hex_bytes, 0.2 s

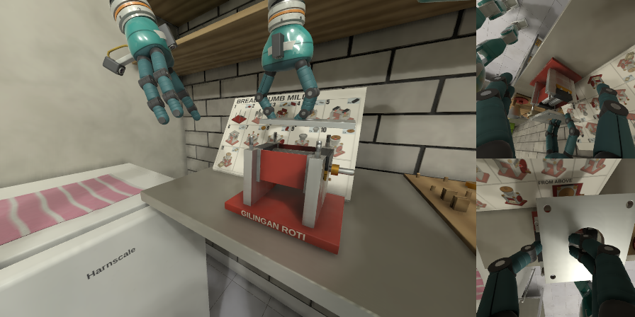R 96 -3 336, 9 99 11, 82 -1 -58, 35, tips 0 -28 145, 12 25 147, -12 25 147. L -98 -11 304, 42 91 0, -1 0 100, 126, tips 0 75 146, 12 -74 146, -12 -74 147. Base. Head -20 14. Camera 185, 0 24 97, 100 0 0

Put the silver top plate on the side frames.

77A72A808800800800D6A800800800800800800800800800800800800800800800000800800800800800800800800800800800800800800
